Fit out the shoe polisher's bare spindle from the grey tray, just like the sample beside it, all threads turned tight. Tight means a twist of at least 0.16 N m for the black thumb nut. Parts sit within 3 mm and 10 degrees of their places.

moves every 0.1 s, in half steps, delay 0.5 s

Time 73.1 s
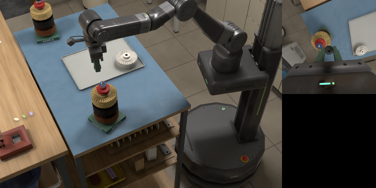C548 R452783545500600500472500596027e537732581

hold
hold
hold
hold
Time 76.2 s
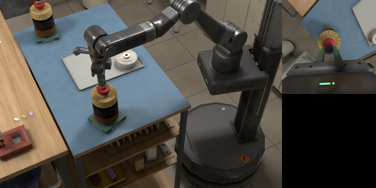C548 R456794536500600500520500598027e540732577

R502504501498612499500
R502504501498612499500
R500504500500612500500
R500504500500610500500
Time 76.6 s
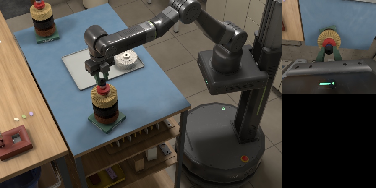C548 R456794536499600500579500561027e540732577

R500504500500610500500
R500504500500612500500
R499504502500612500500
R497504501499612502500
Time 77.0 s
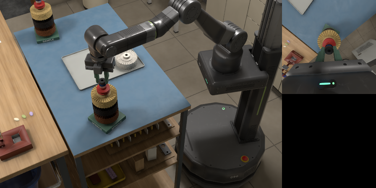C548 R456794536500600500596500473027e540732577

R497504501499612502500
R497504501499612502500
R498504504499612502500
R498504504499612502500
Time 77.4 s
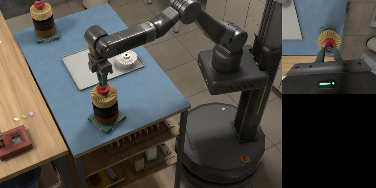C548 R457794536500600500546500411027e540732577

R498504504500612500500
R498504504500612500500
R498502504500612500500
R499502506500612500500
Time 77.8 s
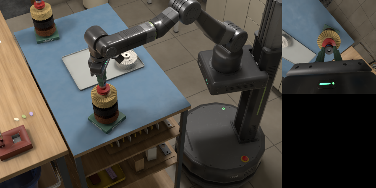C548 R457794536500600500467500406027e540733577

R499502506500612500500
R499502506500612500500
R499502506500604500500
R502502505500566500500
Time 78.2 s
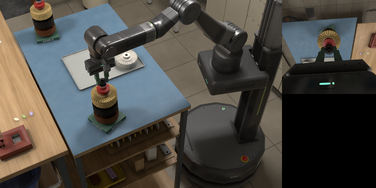C548 R456794536500600500408500460027e539733577

R502502505502526501500
hold
hold
R502502505500500500510
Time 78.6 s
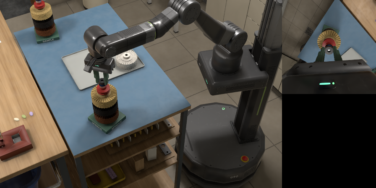C548 R456794536500600500408500540027e539733577

hold
hold
hold
hold
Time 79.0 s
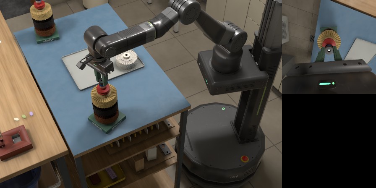C548 R456794536500600500424500565027e539732577

hold
R501498503500492500500
R501498503500454500500
R501498503500414500500
